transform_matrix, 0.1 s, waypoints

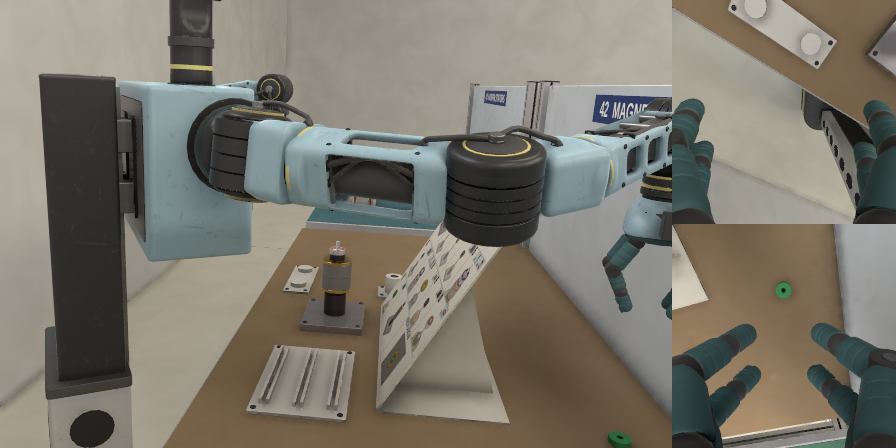R 539 -428 1064, 0 0 -100, 70 -71 0, 39, tips 18 -28 132, 19 28 131, -19 27 131, -19 -27 131. L 310 350 1076, 0 0 -100, 0 -100 0, 112, tips 19 66 131, 19 -66 131, -19 -66 131, -19 66 131. Base. Camera -139 -888 1314, 43 87 -23, 90 -43 5
right matrix: 0.712 0.702 -0.005 0.539 0.702 -0.712 -0.004 -0.428 -0.006 -0.001 -1.000 1.064; gripper: 0.039; thumb: 0.018 -0.028 0.132; index: 0.019 0.028 0.131; middle: -0.019 0.027 0.131; ring: -0.019 -0.027 0.131
left matrix: 1.000 0.000 -0.001 0.310 0.000 -1.000 0.001 0.350 -0.001 -0.001 -1.000 1.076; gripper: 0.112; thumb: 0.019 0.066 0.131; index: 0.019 -0.066 0.131; middle: -0.019 -0.066 0.131; ring: -0.019 0.066 0.131
base: 0.000 0.000 0.000

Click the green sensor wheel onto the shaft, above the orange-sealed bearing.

right matrix: 0.711 0.703 -0.002 0.536 0.703 -0.711 0.000 -0.430 -0.001 -0.001 -1.000 0.995; thumb: 0.018 -0.027 0.132
left matrix: 1.000 0.000 0.000 0.310 0.000 -1.000 0.002 0.350 0.000 -0.002 -1.000 1.076
base: 0.000 -0.001 0.000
